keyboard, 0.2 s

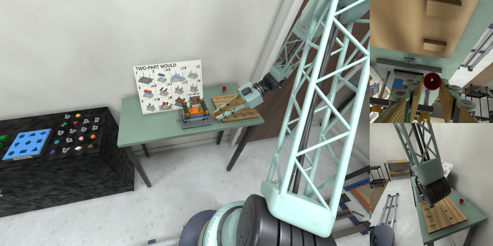R 209 658 625, -79 58 -18, 23 1 -97, 31. Camera 726, 0 76 64, 100 0 0

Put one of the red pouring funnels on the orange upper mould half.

> a1 r31 i2 q4 l6 x4
